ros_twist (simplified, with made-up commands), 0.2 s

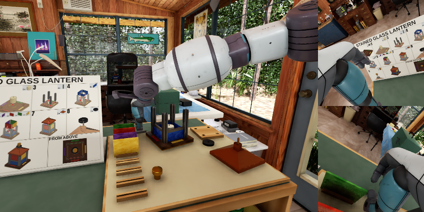R 919 -289 39, 9 -4 -99, 91 -40 10, 9, tips 24 37 133, 26 79 135, 9 54 93. L 739 171 348, 0 0 -100, -100 0 0, 119, tips 22 14 152, 30 -130 154, 6 -130 154. Base. Camera 319 20 311, 79 -55 -26, -57 -82 0

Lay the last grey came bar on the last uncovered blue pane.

right_twist: {linear: {x: 0.000, y: 0.001, z: -0.075}, angular: {x: 0.00, y: 0.00, z: -0.05}}
right_gripper: {position: 0.009}
right_thumb: {thumb_x: 0.000, thumb_y: 0.000, thumb_z: 0.000}
right_index: {index_x: 0.000, index_y: 0.000, index_z: 0.000}
right_middle: {middle_x: 0.000, middle_y: 0.000, middle_z: 0.000}
left_twist: {linear: {x: 0.000, y: 0.000, z: 0.000}, angular: {x: 0.00, y: 0.00, z: 0.00}}
left_gripper: {position: 0.119}
left_thumb: {thumb_x: 0.000, thumb_y: 0.000, thumb_z: 0.000}
left_index: {index_x: 0.000, index_y: 0.000, index_z: 0.000}
left_middle: {middle_x: 0.000, middle_y: 0.000, middle_z: 0.000}
cmd_vel: {linear: {x: 0.000, y: 0.000}, angular: {z: 0.00}}
